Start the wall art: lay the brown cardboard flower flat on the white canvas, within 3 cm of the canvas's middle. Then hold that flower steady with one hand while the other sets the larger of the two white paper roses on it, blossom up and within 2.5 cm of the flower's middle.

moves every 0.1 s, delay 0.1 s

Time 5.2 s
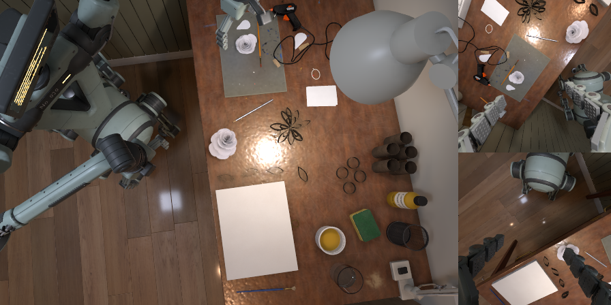C582 R449701273500600500560500580116e376653232 L509681362500600500440500420116e451646419

hold
L500500501
L501501505499501500500
L502503512498502501500
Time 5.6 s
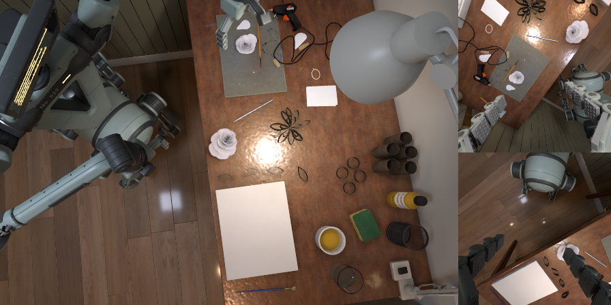C582 R449701273500600500560500580116e376653232 L509681363500600500440500420116e451646419

L503506519497504502500e498509513
L504509525495506503500e496512518
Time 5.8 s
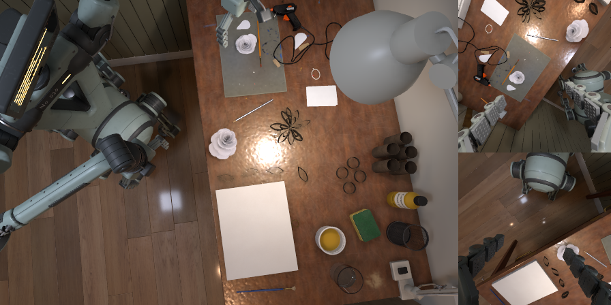C582 R449701273500600500560500580116e376653232 L509682365499600499438499421116e451648421

L504512531493507504500e497517523
L504518535492509504500e498523526
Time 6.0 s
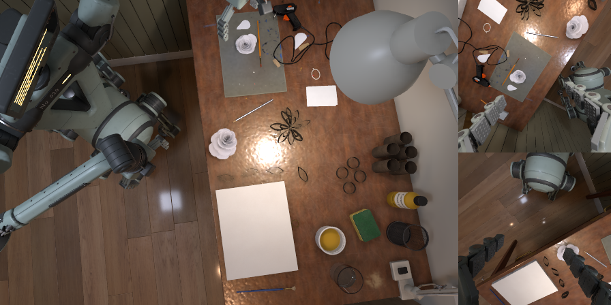C582 R449701273500600500560500580116e376653232 L510684370497600495435494424116e450651425

L504524536491511504500e498529527
L505529535490512504500e499534527
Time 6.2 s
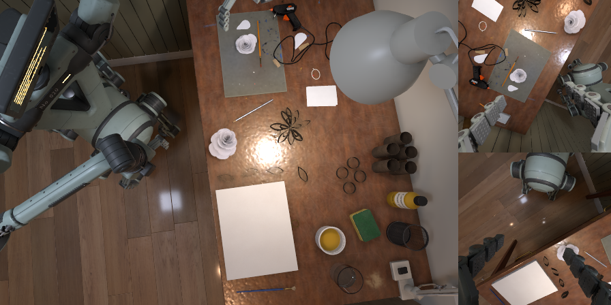C582 R449701273500600500560500580116e376653232 L511687378494599488430487429116e449656431

L506535532488512503500e500539526
L509540527487512501500e502543523
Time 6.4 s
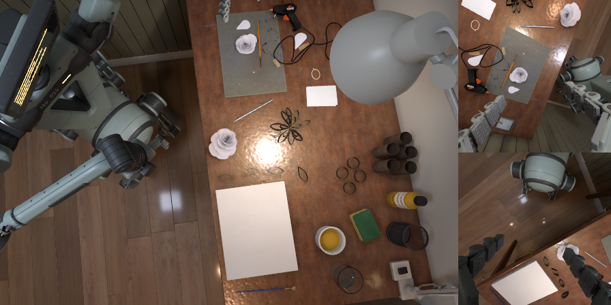C582 R449701273500600500560500580116e376653232 L512694386489598481425480438116e449664437

L513543519486510499500e504547519
L518544509487507498500e506548513
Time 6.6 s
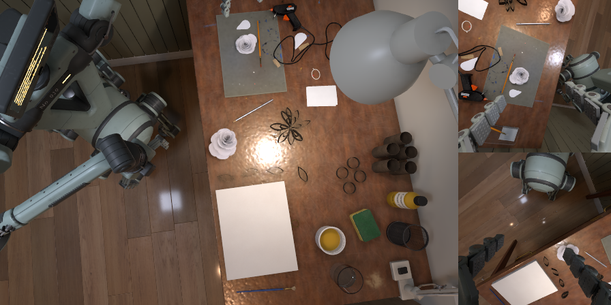C582 R449701273500600500560500580116e376653232 L514702392486595471419473447116e449674442

L523544499488504496500e510547506
L528541489489501494500e513546500
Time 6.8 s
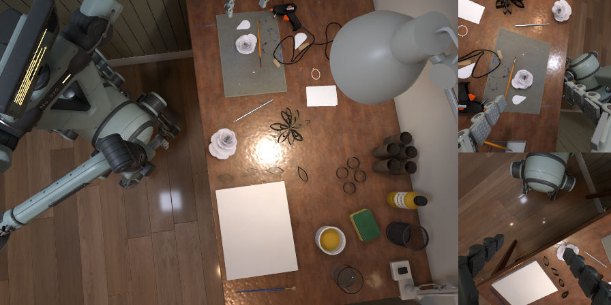C582 R449701273500600500560500580116e376653232 L518712395486591462416469456116e451685446

L532537480491499493500e518544493
L535533471492498493500e520543487
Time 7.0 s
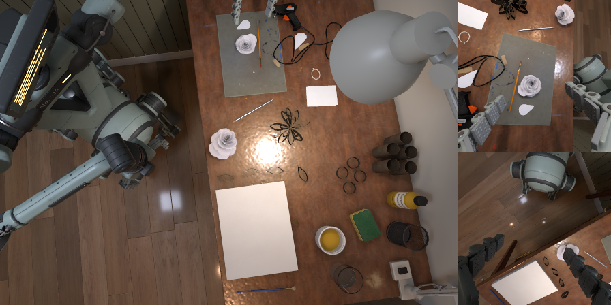C582 R449701273500600500560500580116e376653232 L524721393489588454414468459116e453695446

L535528463492499493500e522537481
L534522455493500492500e523530476
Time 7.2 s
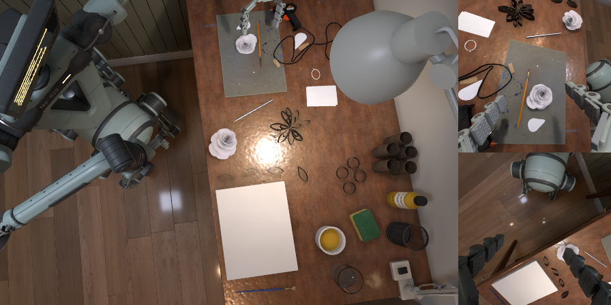C582 R449701273500600500560500580116e376653232 L531729386494585448413470461116e458705443

L533514449494500491500e523523473
L530508445495501490500e522518471
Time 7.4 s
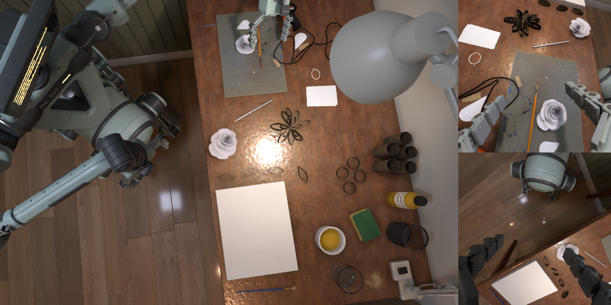C582 R449701273500600500560500580116e376653232 L541735374499582442411474463116e467715433

L526502444496502490500e521512470
L523496445497502490500e519507470
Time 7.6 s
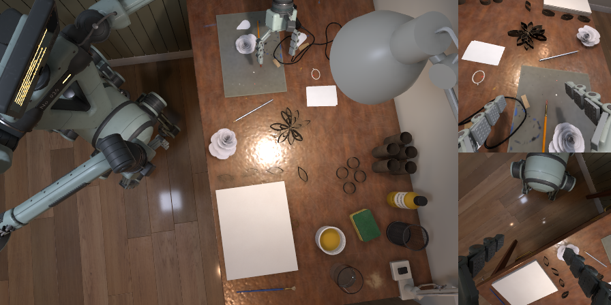C582 R449701273500600500560500580116e376653232 L546736365503580440409477465116e469717430

L520491447498502490500e516504471
L516488451498502490500e515500473
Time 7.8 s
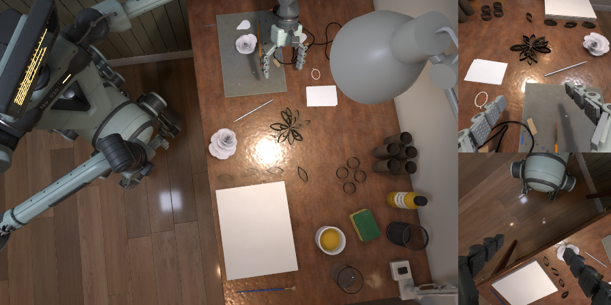C582 R449701273500600500560500580116e376653232 L552735349508578438406485468116e476719419

L512487456498502491500e512498477
L509486463498501492500
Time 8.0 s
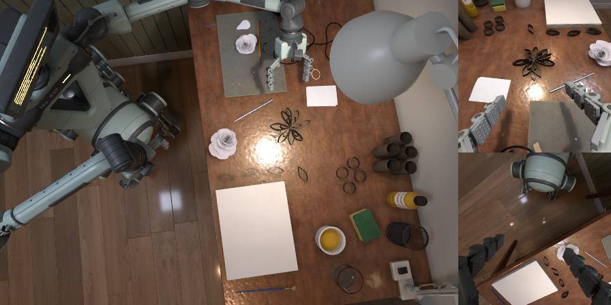C582 R449701273500600500560500580116e376653232 L555733339512577437405491471116e479718413

L507487470499501493500
L504490478499501495500
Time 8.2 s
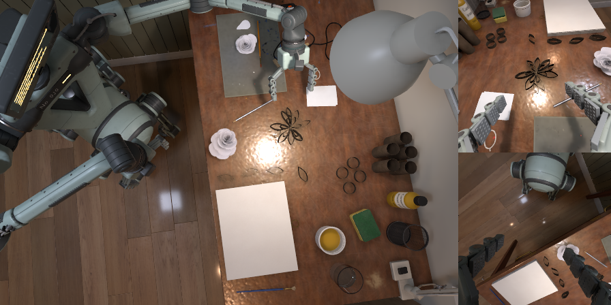C582 R449701273500600500560500580116e376653232 L557730332515576436404495472116e480718411

L503494486499501497500
L502497494
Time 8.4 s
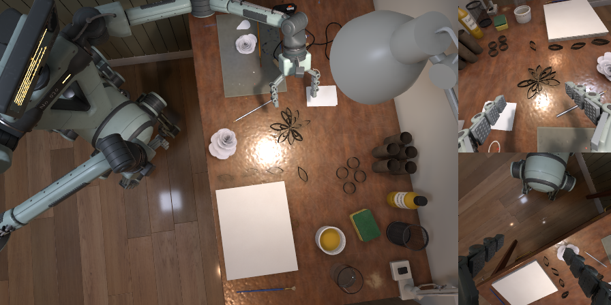C582 R449701273500600500560500580116e376653232 L558728327517575436404499473116e482718407

hold
hold
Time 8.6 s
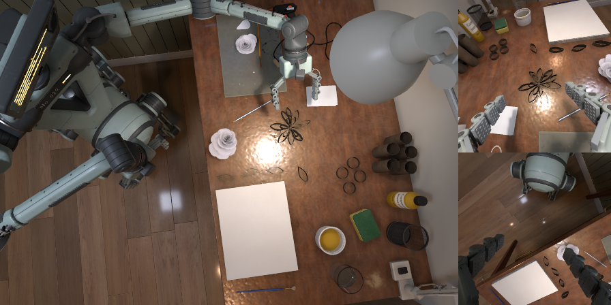C582 R449701273500600500560500580116e376653232 L558727326517575436404500474116e482718406

L500505500504500501462
L500511501509500502500
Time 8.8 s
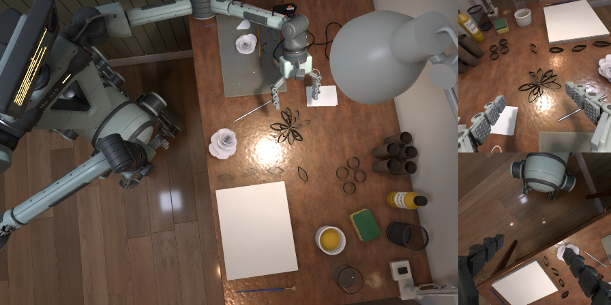C582 R449701273500600500560500580116e376653232 L558728326517575436404500473116e483717405

L500516501513500503500
R500500500 L501519502516501504500
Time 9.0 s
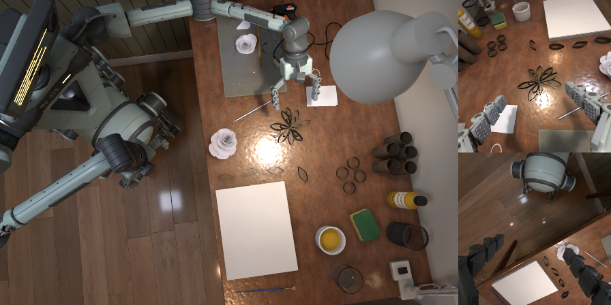C582 R449701273500600500560500580116e376653232 L558730326516579441404500474116e483717404

L501521501514501503500
L500522501509500502500e502499492
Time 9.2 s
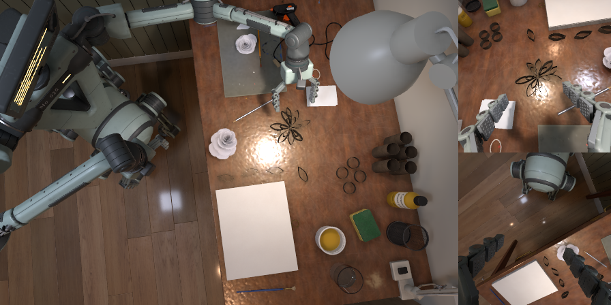C582 R449701273500600500560500580116e376653232 L558734326513586450403500474103e485715399

L500526501505500501500e499504500
L500527500
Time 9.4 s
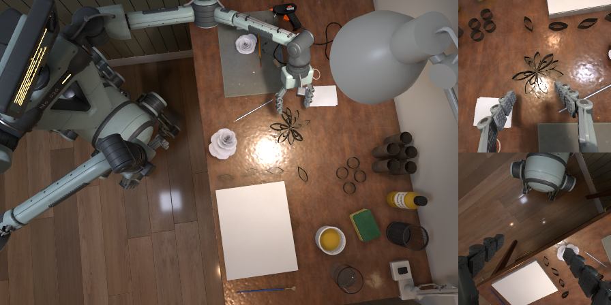C582 R449701273500600500560500580116e376653232 L558739326511589456403500475078e485715397

L500522500
L500514501499500500475
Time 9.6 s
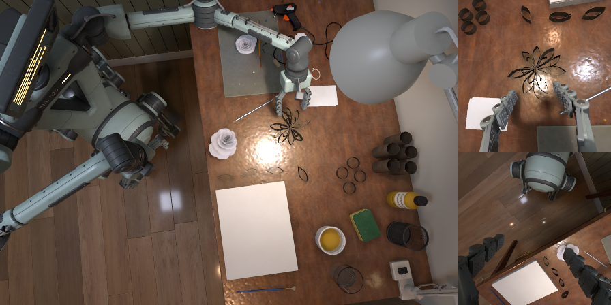C582 R449701273500600500560500580116e376653232 L558746326511590458403500475078e485718398

L500506500
L500503500
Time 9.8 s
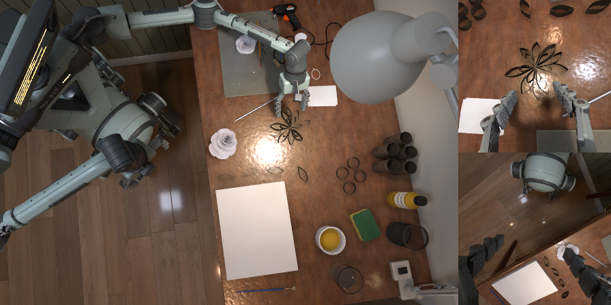C582 R449701273500600500560500580116e376653232 L558749326511590457403500475078e484719398

hold
hold
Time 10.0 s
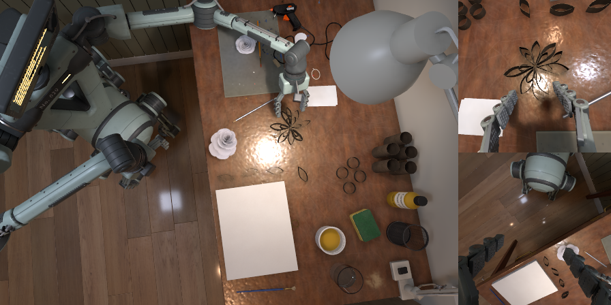C582 R449701273500600500560500580116e376653232 L558749326511590457403500475074e484719398

hold
hold
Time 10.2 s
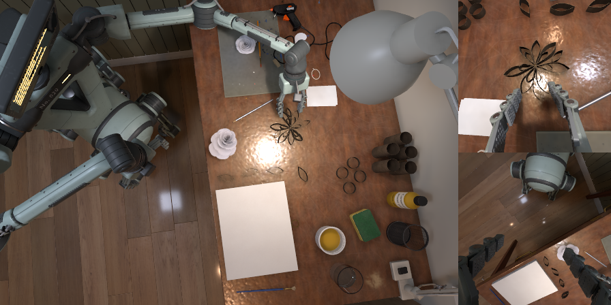C582 R449701273500600500560500580116e376653232 L558749326511590457403500475059e484719398

hold
L500500500501500500495
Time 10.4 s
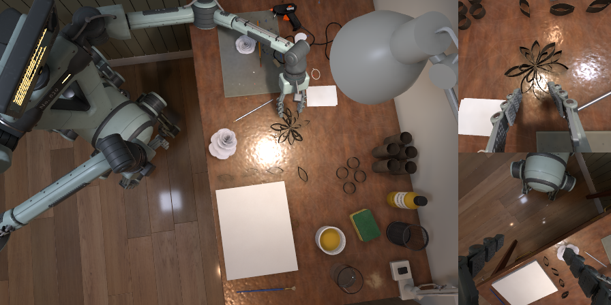C582 R449701273500600500560500580116e376653232 L558749326511590457403500475058e484719398

hold
hold
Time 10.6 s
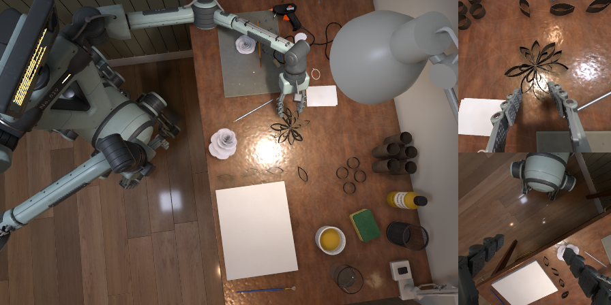C582 R449701273500600500560500580116e376653232 L558749326511590458403500475057e484718398

hold
L500495500500500500500
L500489500
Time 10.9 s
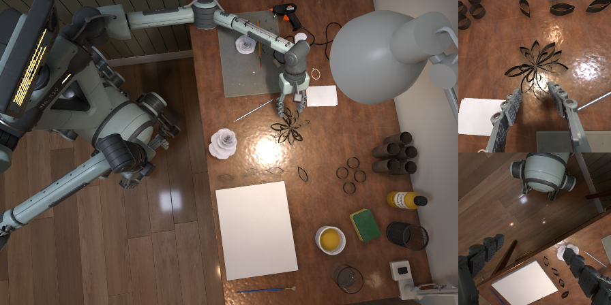C582 R449701273500600500560500580116e376653232 L558749326511590458403500475057e484718398

L499478497
L497471492
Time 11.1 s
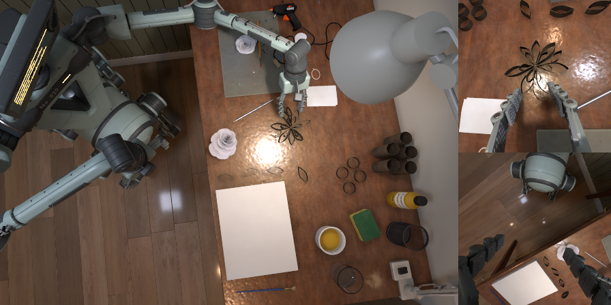C582 R449701273500600500560500580116e376653232 L558746326511590458403500475057e485717397

L491470479
L486475466500499500500
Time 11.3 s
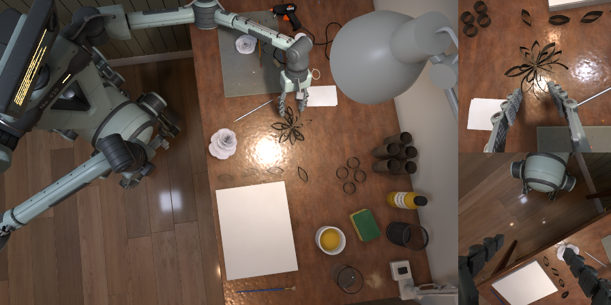C582 R449701273500600500560500580116e376653232 L558740325511590458403500475057e485715396

L483486458
L482495455e503498478
